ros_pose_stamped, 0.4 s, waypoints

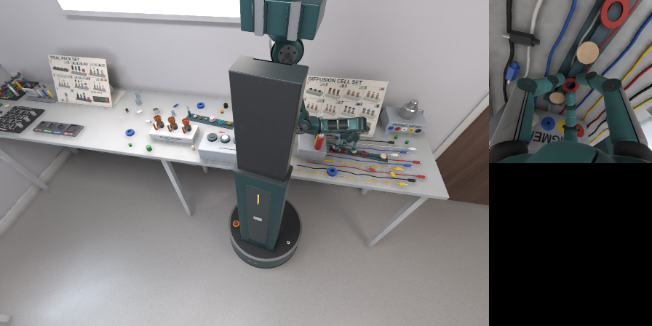R 275 -331 24, -1 0 -100, -100 -7 1, 24, tips 0 -19 152, 16 9 152, -20 12 152. Base. Camera -693 -166 986, 57 25 -79, 36 -93 -3
pose: {position: {x: 0.2754, y: -0.3312, z: 0.0239}, orientation: {x: 0.732, y: -0.681, z: -0.002, w: 0.004}}
gripper: {position: 0.0244}
thumb: {thumb_x: 0.0000, thumb_y: -0.0192, thumb_z: 0.1522}
index: {index_x: 0.0164, index_y: 0.0094, index_z: 0.1523}
middle: {middle_x: -0.0203, middle_y: 0.0117, middle_z: 0.1523}
base: {forward: 0.0000, left: 0.0000, turn_left: 0.000}

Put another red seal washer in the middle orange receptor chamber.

pose: {position: {x: 0.2754, y: -0.3313, z: 0.0307}, orientation: {x: 0.732, y: -0.681, z: -0.002, w: 0.004}}
gripper: {position: 0.0084}
thumb: {thumb_x: 0.0000, thumb_y: -0.0156, thumb_z: 0.1504}
index: {index_x: 0.0108, index_y: 0.0064, index_z: 0.1499}
middle: {middle_x: -0.0142, middle_y: 0.0087, middle_z: 0.1493}
